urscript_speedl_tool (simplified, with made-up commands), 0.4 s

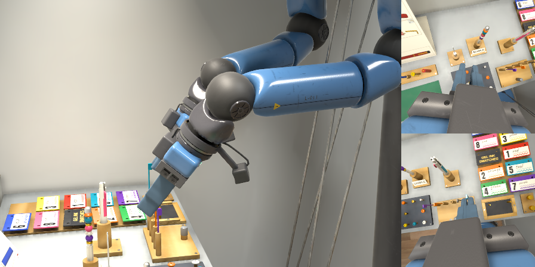R -88 381 1244, -56 82 -12, -21 0 98, 2. L -83 356 954, -57 81 13, 23 0 97, 14. Base. Camera 531, 0 24 97, 100 0 0

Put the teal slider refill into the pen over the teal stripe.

right: speedl(in_tool([0.139, -0.019, -0.117, 0.29, 0.01, -0.41]), a=5)
right: rq_move(254)
left: speedl(in_tool([0.000, 0.000, 0.000, 0.00, 0.00, 0.00]), a=5)
left: rq_move(217)
set_base([0.000, 0.000, 0.000])
